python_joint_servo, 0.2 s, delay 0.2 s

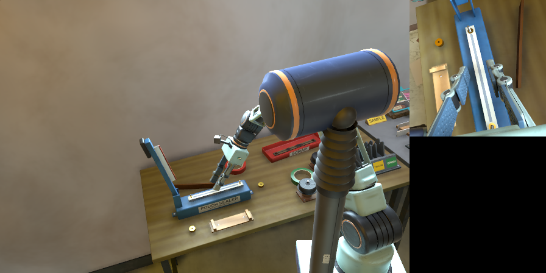R joints -24 33 14 102 39 44 76, 380 431 112, -21 53 -82, 93 36 -1, 34. Torso joints 244. Base. Camera -523 267 965, 81 16 -57, 11 -99 -13
arm.servo_j([-0.412, 0.578, 0.251, 1.779, 0.683, 0.764, 1.328])
arm.gripper.move(0.034)
torso.move(0.244)
base.move(0.000, 0.000, 0.000)

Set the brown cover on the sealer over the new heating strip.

arm.servo_j([-0.643, 0.509, 0.094, 1.655, 0.402, 0.889, 1.693])
